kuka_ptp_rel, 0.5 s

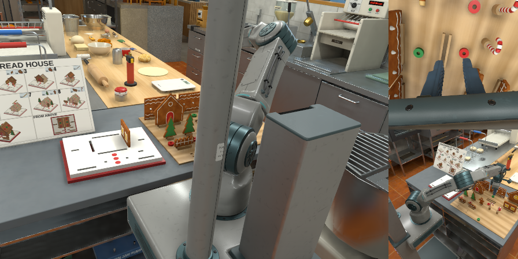R joints -118 -56 -122 76 -47 73 71, 582 -314 139, 0 1 -100, -96 -28 -1, 26. Torso joints 572. Base. Camera -429 406 603, 75 -47 -46, -50 -87 8

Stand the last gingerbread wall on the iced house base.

PTP_REL {A1 -3.80, A2 -9.19, A3 -4.45, A4 -23.01, A5 -0.57, A6 6.53, A7 -0.69}
